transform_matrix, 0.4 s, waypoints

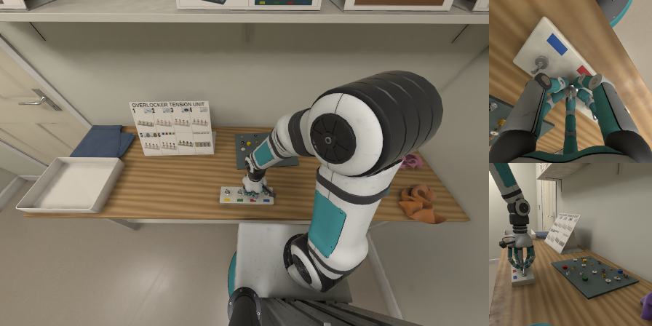R 348 162 51, 0 0 -100, 11 99 0, 23, tips 0 -19 147, 18 -5 146, 11 16 147, -12 16 146, -19 -6 146. Camera 13 191 782, 57 3 -82, 5 -100 0
matrix: -0.994 0.108 -0.004 0.348 0.108 0.994 0.003 0.162 0.004 0.003 -1.000 0.051; gripper: 0.023; thumb: 0.000 -0.019 0.147; index: 0.018 -0.005 0.146; middle: 0.011 0.016 0.147; ring: -0.012 0.016 0.146; little: -0.019 -0.006 0.146

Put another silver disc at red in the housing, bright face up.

matrix: -0.994 0.114 0.001 0.349 0.114 0.994 0.002 0.162 -0.001 0.002 -1.000 0.042; gripper: 0.008; thumb: 0.000 -0.017 0.146; index: 0.017 -0.005 0.146; middle: 0.010 0.014 0.146; ring: -0.011 0.015 0.146; little: -0.017 -0.005 0.145
